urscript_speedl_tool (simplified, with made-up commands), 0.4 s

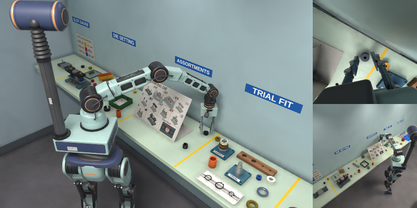R 308 1056 1366, 0 100 0, 100 0 -6, 47. Base. Camera 1089, 0 53 85, 100 0 0

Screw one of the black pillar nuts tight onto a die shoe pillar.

speedl(in_tool([-0.001, 0.000, 0.004, 0.00, 0.00, 0.00]), a=5)
rq_move(169)
set_base([0.000, 0.000, 0.000])
